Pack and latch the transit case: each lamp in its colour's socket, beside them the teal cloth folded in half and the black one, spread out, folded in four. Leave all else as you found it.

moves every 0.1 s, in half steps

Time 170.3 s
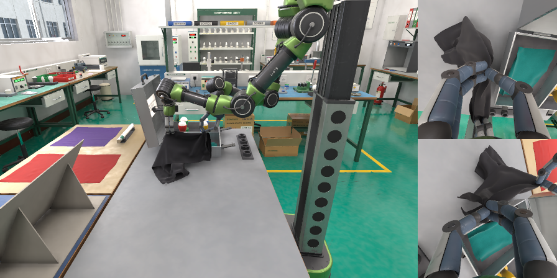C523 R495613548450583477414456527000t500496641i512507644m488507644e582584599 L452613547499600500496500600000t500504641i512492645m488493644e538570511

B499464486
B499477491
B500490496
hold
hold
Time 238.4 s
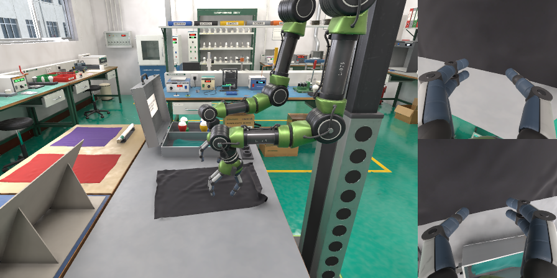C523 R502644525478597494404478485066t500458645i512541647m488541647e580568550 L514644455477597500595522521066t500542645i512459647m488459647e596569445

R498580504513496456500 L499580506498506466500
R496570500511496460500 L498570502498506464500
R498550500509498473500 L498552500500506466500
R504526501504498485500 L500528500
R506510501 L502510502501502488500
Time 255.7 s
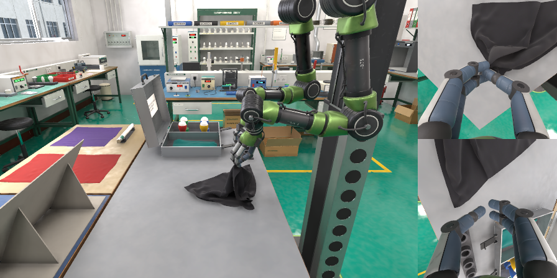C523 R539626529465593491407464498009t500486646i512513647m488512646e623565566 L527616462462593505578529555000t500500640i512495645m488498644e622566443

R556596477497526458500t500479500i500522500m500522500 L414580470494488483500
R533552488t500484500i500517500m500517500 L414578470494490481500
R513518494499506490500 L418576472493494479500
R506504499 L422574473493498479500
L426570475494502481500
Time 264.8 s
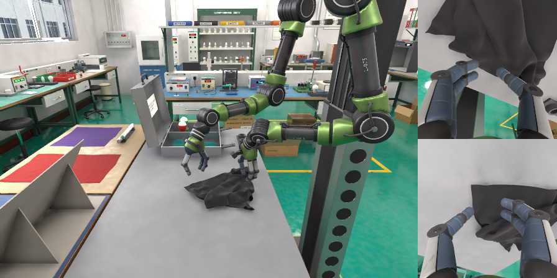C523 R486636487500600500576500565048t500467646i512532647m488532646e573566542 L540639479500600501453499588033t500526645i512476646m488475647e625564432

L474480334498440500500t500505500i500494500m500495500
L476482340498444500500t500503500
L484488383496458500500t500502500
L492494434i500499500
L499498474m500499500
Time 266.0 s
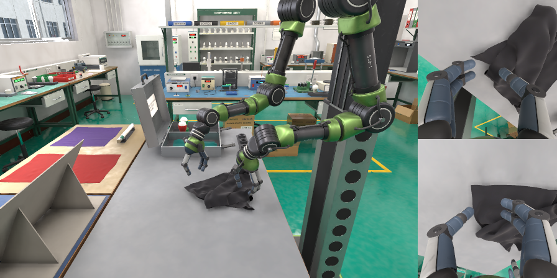C523 R486636487500600500576500565048t500467646i512532647m488532646e573566542 L536636454500600500429500570042t500530645i512471646m488471647e633562448

hold
L500498500
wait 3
L502500502
hold
hold
R500512500t500499500i500501500m500501500 L500504500500478500500t500501500i500499500m500499500
R500526500500498500500 L500510498500456500500
R500538498500496500500 L498516498498436500500
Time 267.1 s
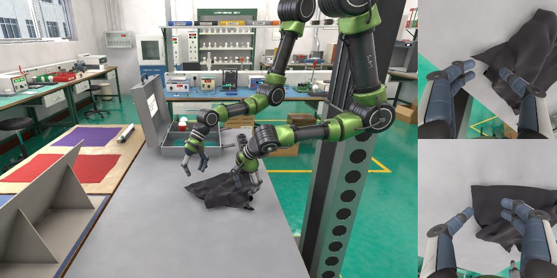C523 R485637487500600500576500565048t500467646i512532647m488532646e572566541 L536637453500600500423500564043t500530645i512470646m488471647e633561447

R500542498t500499500m500501500 L498520498498432500500t500501500
R500542496498496500500 L496532500498438502500
R500544496498496500500 L496548500500448502500
R500554498 L496570500500466502500
R502564500 L498582500500482502500
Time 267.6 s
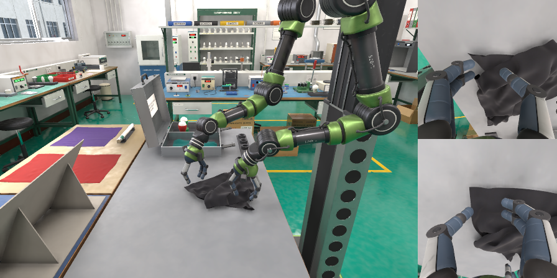C523 R485647486500600500574500567050t500466646i512533647m488533646e569564540 L535645453500600500404500528044t500531645i512470646m488470647e633561442

R502560502 L500576500
R502546502 L502558502
R502526502 L502532502
L502514502
hold
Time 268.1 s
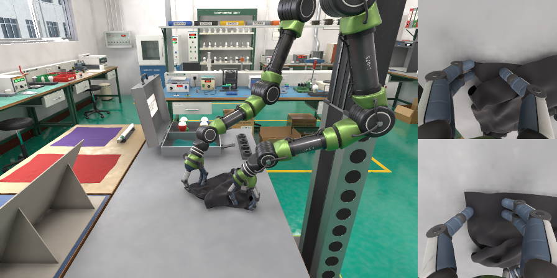C523 R485655486500600500574500567050t500466646i512533646m488533646e566563538 L534655453499600500403499525044t500530645i512469646m488470647e630563441

L504508500
Li500501501
hold
hold
Rt500503499i500498500m500498500 L504506500t500498500m500502499
R502504500t500511498i500492499m500492499 Lt500490498i500507499m500508498
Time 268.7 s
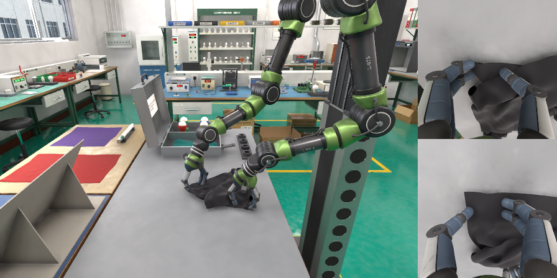C523 R485655486500600500574500567049t500466645i512533646m488533646e565563538 L534655453499600499403499525044t500531645i512470646m488470647e630563442

Rt500521494i500485497m500484497 Lt500481495i500514497m500515497
R502502500498498500500t500529489i500476494m500476494 Lt500472489i500522494m500522494
Rt500524490i500476494m500477494 L500504502500502500500t500475490i500522494m500520494
R500500500t500514495i500482496m500485496 Lt500486495i500515496m500514496
Rt500502502i500493500m500494500 Lt500498502i500506500m500505500
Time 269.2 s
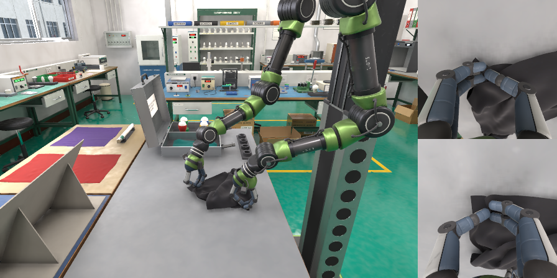C523 R485655486501600499574500568000t500497635i512509641m488508641e565563538 L534656453500600499403500526000t500504636i512490641m488491641e630563441

Rt500497505i500499502m500500502 Lt500502504i500501502m500502501
R502498502500498500500t500493506i500503503m500503503 L504498502t500506505i500498502m500499502
Rt500489507i500507504m500508504 L504500500500502500500t500510506i500495503m500495503
Rt500486506i500510504m500510504 L502500500t500513505i500492503m500492503
Rt500491504i500507503m500506503 Lt500510504i500494503m500493503
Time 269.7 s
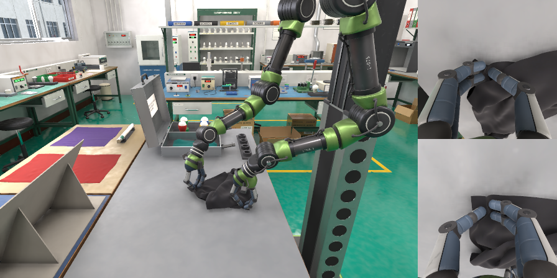C523 R485655486500600499573500568008t500488643i512512645m488513645e565563538 L535655453499600499404500527006t500511643i512488645m488487645e630563442

Rt500493503i500506503m500504502 Lt500509503i500495502
Rt500498502i500501502m500500501 Li500496502
R504502501500498500500t500504499i500498500m500497499 L502504502500502500500t500498500i500502500m500505499
Rt500512495i500491497m500490497 Lt500489496i500508497m500511496
Rt500521489i500484493m500483493 Lt500480491i500516494m500518493
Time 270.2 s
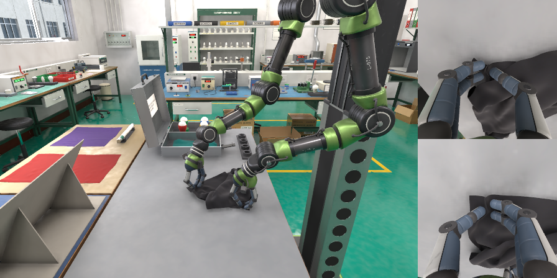C523 R485655486500600499572500569003t500491642i512512645m488510645e565563538 L535655453499600499404499528003t500510642i512489644m488489645e630563442

Rt500524486i500480490m500481491 Lt500476487i500519491m500519491
Rt500518490i500483492m500485493 Lt500482490i500516493m500516493
R502498500500498500500
Rt500515492
hold
R500500502t500516491m500486493 Lt500483490i500515493
hold
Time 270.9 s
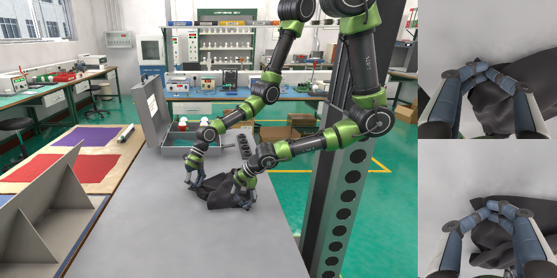C523 R485655486501600499572500570000t500496640i512507644m488506643e565563538 L535655453499600499404500528000t500505641i512493643m488493644e630563442

hold
Ri500484493
Rm500485493 Lm500516493
hold
R500500500
Rt500517490i500484492 Lt500482490
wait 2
R493470489500502500500 L491470491500508500500
R485440476 L479440480500514500500
R478414466500504502500 L468414472500520500500m500516492
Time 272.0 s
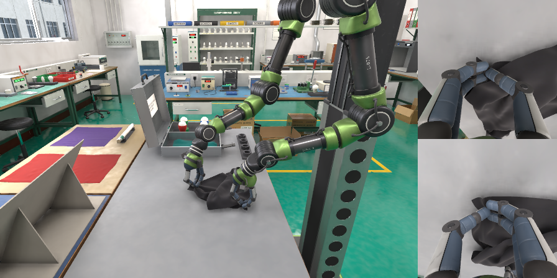C523 R484652484501600499572500569000t500496640i512507644m488506643e565563537 L533652452500600500405500531000t500505641i512493643m488493644e630563443

R476406465 L466404470500522500500
R472402471500504500500 L461402475500522500500
R465400480500504500500 L455400477500524500500
R458394499500504500500 L437394481500526500500i500515493
R452390520500506500500 L419388484500530500500
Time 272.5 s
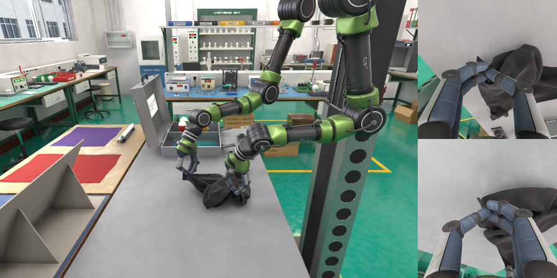C523 R477632479500600500574500567000t500496640i512507644m488506643e563562536 L525632446499600500411499545000t500505641i512493644m488493644e626564448

R448386539 L406386489500532500500
R447386547500506500500 L401386494498532500500
R446386551500506500500 L397386500498532500500
R446388551500506500500 L396386503500532498500
R446388549500506500500 L394386505500534498500
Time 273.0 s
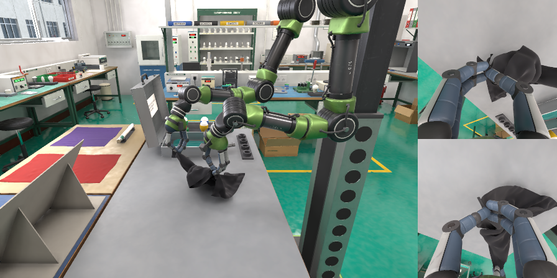C523 R466610487500600499577501564000t500496640i512507644m488506643e558560537 L504610445499600499423500564000t500505641i512494644m488493644e603569446

R447390547 L394388505500534498500
R449390543502506498500 L392390505500532500500
R449392543502506498500 L392390505500532500500
R446390539 L390388505500532500500
R442388535500506500500 L390386507500532500500
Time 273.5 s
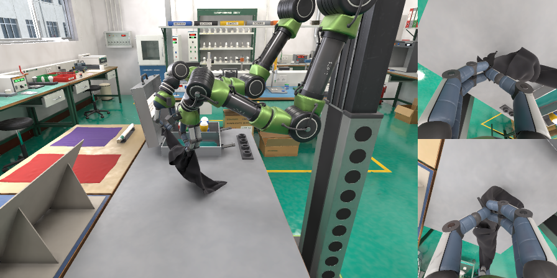C523 R455588496500600499579500561000t500496640i512507644m488506643e547554537 L482588446500600499440500580000t500505641i512494644m488493644e572566442

R433382530 L388380508500532500500
R425378525500506500500 L386376510500534500500
R418376522500506500500 L384374508500534500500
R414374521500506500500 L384374508500534500500
R413374517500506500500 L384374506500534500500
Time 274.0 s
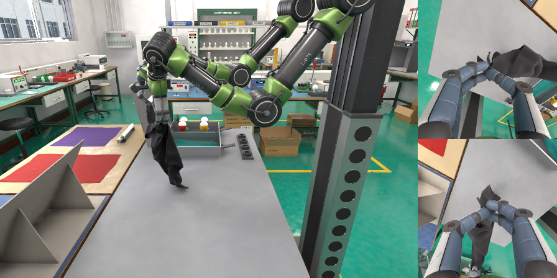C523 R439564501500600499581500558000t500496640i512507644m488506643e531541535 L458564447500600499460501592000t500505641i512494644m488493644e540551439

R413374517500506500500 L384372506500532502500
R413374515500506502500 L384372506500532502500
R415376514500506502500 L384372506500532502500i500515493
R417378514500506502500 L386376506500532502500
R421384514 L392382507500532502500
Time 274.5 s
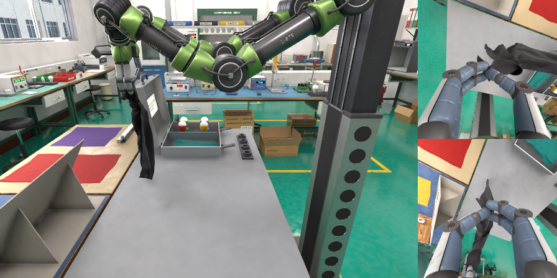C523 R421540504501600500584500555000t500496640i512507644m488506643e514517534 L434539448500600499482501598000t500505641i512494644m488493644e514523438

R443412511500504502500 L422412505500524502500
R471446508 L458446505
hold
L500492502
hold
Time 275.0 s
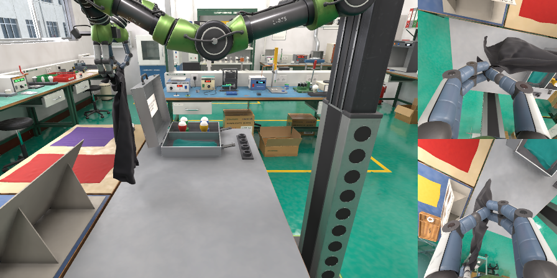C523 R413529505500600500585500553000t500496640i512507644m488506643e508504534 L423528449500600500492500600000t500505641i512494644m488493644e506504438

hold
R502500502
hold
hold
hold
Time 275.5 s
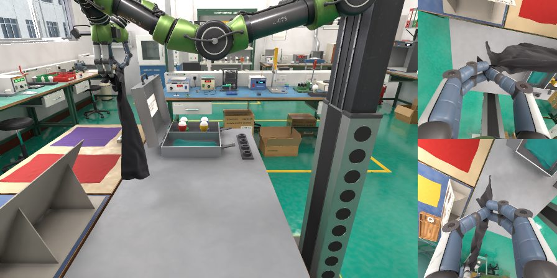C523 R413529505500600500585500553000t500496640i512507644m488506643e508504534 L423528449499600500492500600000t500505641i512494644m488493644e506504438

hold
R506498501 L508496503
R506496501 L508496503
hold
hold
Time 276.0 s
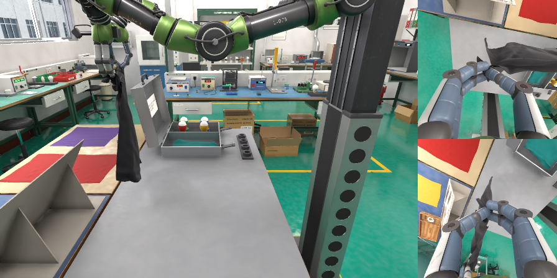C523 R414529505500600500585500553000t500496640i512507644m488506643e508504534 L424528449499600500492500600000t500505641i512494644m488493644e506505438

hold
hold
hold
hold
hold
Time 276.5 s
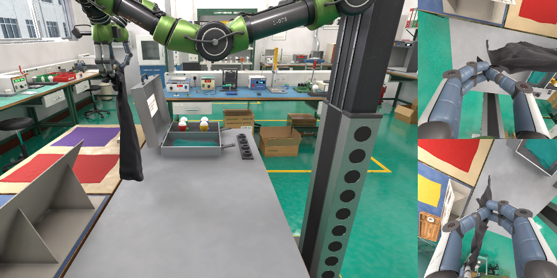C523 R414529505500600500585500553000t500496640i512507644m488506643e508504534 L424528449499600500492500600000t500505641i512494644m488493644e506505438

hold
hold
hold
hold
hold
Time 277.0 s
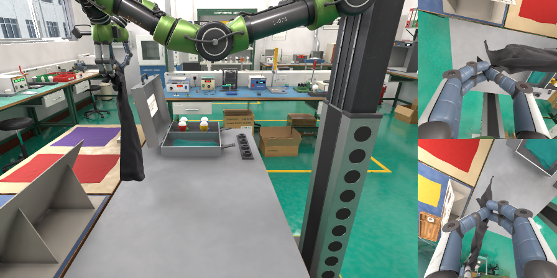C523 R414529505500600500585500553000t500496640i512507644m488506643e508504534 L424528449499600500492500600000t500505641i512494644m488493644e506505438

hold
hold
hold
hold
hold
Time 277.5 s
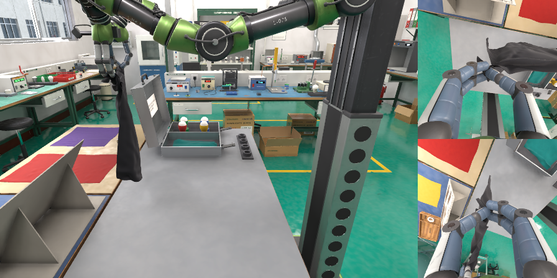C523 R414529505500600500585500553000t500496640i512507644m488506643e508504534 L424528449499600500492500600000t500505641i512494644m488493644e506505438

hold
hold
hold
hold
hold
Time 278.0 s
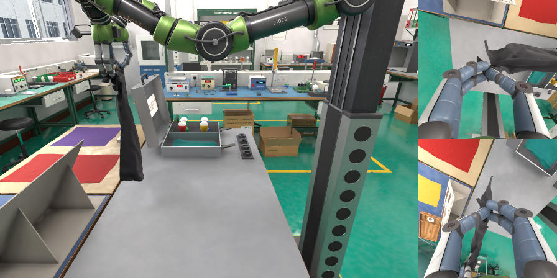C523 R414529505500600500585500553000t500496640i512507644m488506643e508504534 L424528449499600500492500600000t500505641i512494644m488493644e506505438

hold
hold
hold
hold
hold
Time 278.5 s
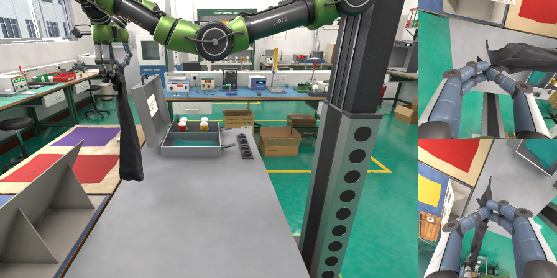C523 R414529505500600500585500553000t500496640i512507644m488506643e508504534 L424528449499600500492500600000t500505641i512494644m488493644e506505438

hold
hold
hold
hold
hold
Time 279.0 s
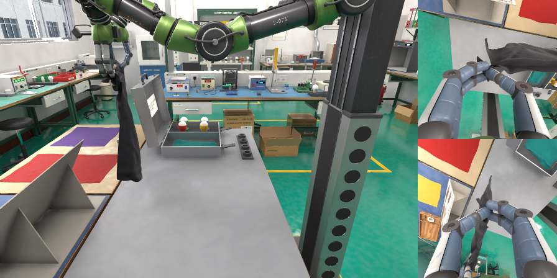C523 R414529505500600500585500553000t500496640i512507644m488506643e508504534 L424528449499600500492500600000t500505641i512494644m488493644e506505438

hold
hold
hold
hold
hold
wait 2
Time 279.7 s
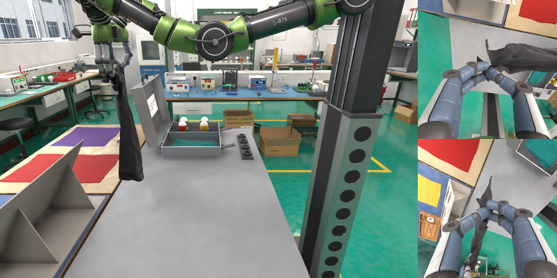C523 R414529505500600500585500553000t500496640i512507644m488506643e508504534 L424528449499600500492500600000t500505641i512494644m488493644e506505438

hold
hold
hold
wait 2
L506498501503514524500
L510498501502528548500
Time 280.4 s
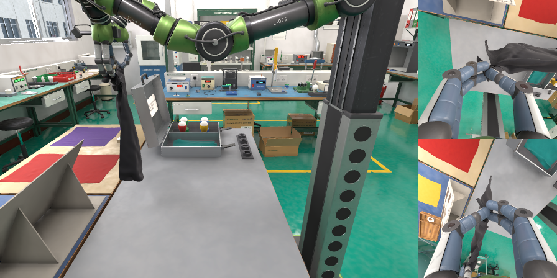C523 R413529505500600500585500553000t500496640i512507644m488506643e508504534 L424528449497600500493500600000t500505641i512494644m488493644e507506438

L514500500496540563500
R506498501 L514500500488542566500
L512500503481542563500
L510500503479540561500
L508502503473540556500
